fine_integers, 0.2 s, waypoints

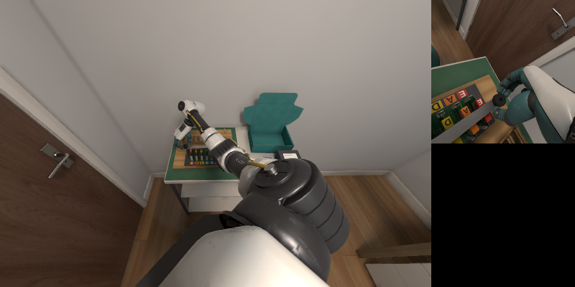R 528 -330 123, 0 0 -100, 24 97 0, 26, tips 15 26 124, 24 67 125, 6 67 125, -10 40 66, -21 39 60. Base. Head -47 49. Camera 45 -62 753, 44 -48 -76, -74 -68 0
52798,-32967,12334,-3802,-31159,52,2605,1507,2591,12428,2402,6676,12518,574,6716,12542,-956,4022,6562,-2099,3883,5991,0,0,0,-8275,8616

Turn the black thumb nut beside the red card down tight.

52718,-32855,12424,-1990,-31352,8,2549,1484,2592,12429,2399,6680,12516,575,6709,12544,-964,4021,6532,-2074,3873,5984,-6,1,-2,-8267,8614
